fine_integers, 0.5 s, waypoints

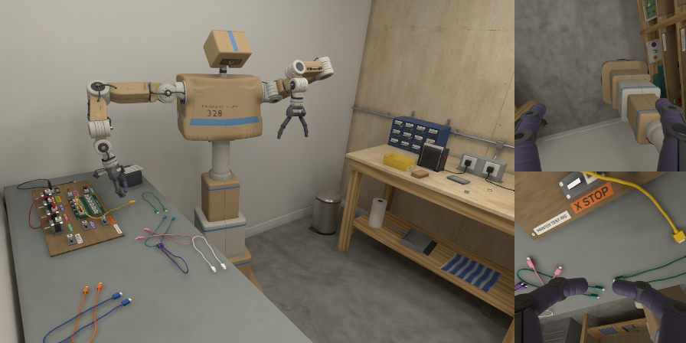R 237 -506 124, 8 30 -95, -97 23 -1, 25, tips 0 -21 130, 0 20 130. L 314 262 377, 0 0 -100, 0 -100 0, 126, tips 0 75 146, 0 -74 147. Base. Camera 1660 -509 814, -85 37 -38, 38 92 6
23660,-50650,12389,-17878,22548,2653,2488,0,-2098,12968,0,2050,13036,31371,26206,37728,31415,23,-31,12610,0,7456,14602,0,-7402,14656,0,0,0

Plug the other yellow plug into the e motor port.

12966,-48838,7460,-24295,15780,5116,2555,0,-2156,12930,0,2074,13048,31378,26215,37727,31398,22,-25,12610,0,7456,14602,0,-7402,14657,-8,-12,6
